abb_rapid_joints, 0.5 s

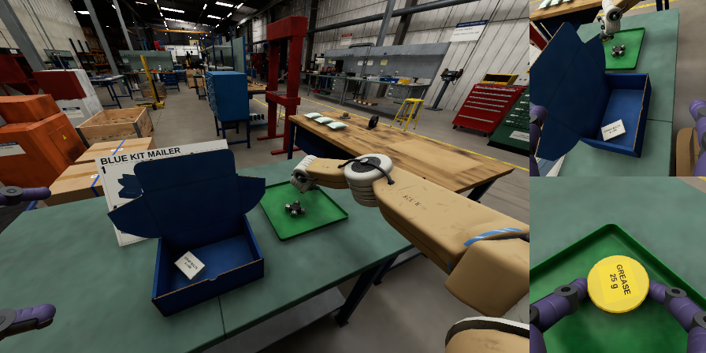R joints 85 24 -117 42 -45 -30 -114, 644 -491 20, 55 -55 -63, -71 -71 0, 48, tips 0 -33 146, 0 32 146. L joints 92 56 -23 143 -75 25 -157, 300 137 369, 36 -77 -52, -93 -24 -28, 126, tips 0 75 146, 0 -74 147. Torso joints 517. Base. Head -24 33. Camera 102 -36 526, 76 -34 -55, -40 -92 0
T_ROB_R: MoveAbsJ [84.5,24.4,-116.6,42.3,-45.3,-30.1,-114.3], vmax, fine, tool0;
T_ROB_R: g_MoveTo 47.8;
T_ROB_R: Set_thumb [0.0,-32.9,145.7];
T_ROB_R: Set_index [0.0,31.5,146.0];
T_ROB_L: MoveAbsJ [91.7,55.9,-23.1,142.6,-75.5,25.2,-157.5], vmax, fine, tool0;
T_ROB_L: g_MoveTo 126.1;
T_ROB_L: Set_thumb [0.0,74.6,146.0];
T_ROB_L: Set_index [0.0,-74.1,146.5];
Set_torso [517.1];
Set_base [0.0,0.0,0.0];
Set_head [-23.7,33.4];

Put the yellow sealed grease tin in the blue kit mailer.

T_ROB_R: MoveAbsJ [97.3,39.0,-118.7,70.4,-47.1,-29.6,-120.7], vmax, fine, tool0;
T_ROB_R: g_MoveTo 32.8;
T_ROB_R: Set_thumb [0.0,-15.9,141.7];
T_ROB_R: Set_index [0.0,8.7,140.0];
T_ROB_L: MoveAbsJ [91.7,55.9,-23.0,142.7,-75.4,25.2,-157.4], vmax, fine, tool0;
Set_base [0.2,-0.2,0.0];
